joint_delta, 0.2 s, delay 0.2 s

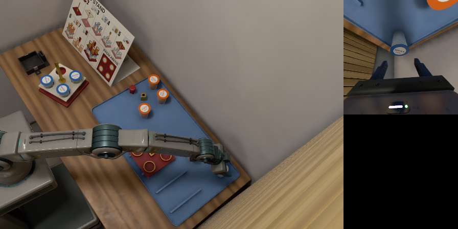R joints 30 70 2 41 -4 31 2, 801 -409 117, 54 -30 -79, 49 87 0, 75. Torso joints 542. Base. Camera 262 -564 1330, 33 34 -88, 84 -52 12

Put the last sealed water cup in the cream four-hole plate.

R501510500493500497499500 B500500500
